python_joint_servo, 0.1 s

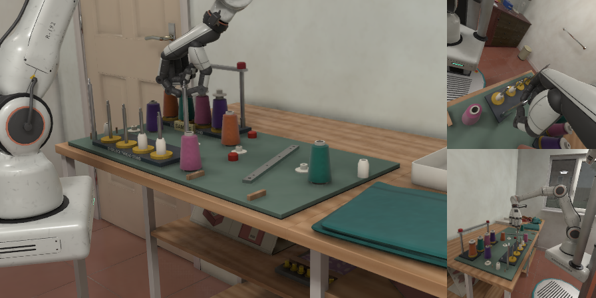R joints -30 21 88 -6 113 -164, 423 325 168, 0 0 -100, -88 47 0, 3, tips 24 49 155, 25 84 157, 9 62 105, -14 57 93, -30 56 84. Torso joints 424. Base. Camera 281 -1173 466, 15 95 -28, 99 -17 -3
arm.servo_j([-0.520, 0.373, 1.538, -0.110, 1.966, -2.857])
arm.gripper.move(0.003)
arm.move_thumb(0.024, 0.049, 0.155)
arm.move_index(0.025, 0.084, 0.157)
arm.move_middle(0.009, 0.062, 0.105)
arm.move_ring(-0.014, 0.057, 0.093)
arm.move_little(-0.030, 0.056, 0.084)
torso.move(0.424)
base.move(0.000, 0.000, 0.000)

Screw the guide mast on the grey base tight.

arm.servo_j([-0.516, 0.365, 1.549, -0.092, 1.948, -2.831])
arm.gripper.move(0.000)
arm.move_thumb(0.024, 0.050, 0.154)
arm.move_index(0.026, 0.080, 0.157)
arm.move_ring(-0.014, 0.057, 0.094)
arm.move_little(-0.030, 0.056, 0.083)
